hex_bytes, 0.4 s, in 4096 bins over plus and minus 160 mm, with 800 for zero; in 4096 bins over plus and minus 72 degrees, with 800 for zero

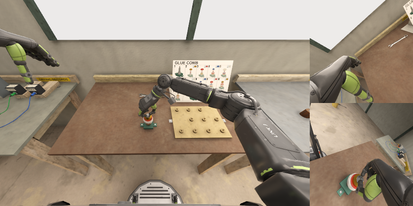R -40 471 356, 0 100 1, -93 0 -37, 5, tips 18 32 107, 18 60 108, 6 45 63, -11 43 56, -22 42 51. L -389 182 331, 0 100 0, 0 0 -100, 96, tips 15 12 123, 21 -106 124, 4 -106 125, -13 -107 122, -28 -104 102. Base. Head 0 46. Camera 563, 0 72 70, 100 0 0

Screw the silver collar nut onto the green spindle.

80C80980280780AC76FFF8008008008008008008008008008008008008008008008008008008008008000008008008008008008008008008008008008008008008007FF804801800800
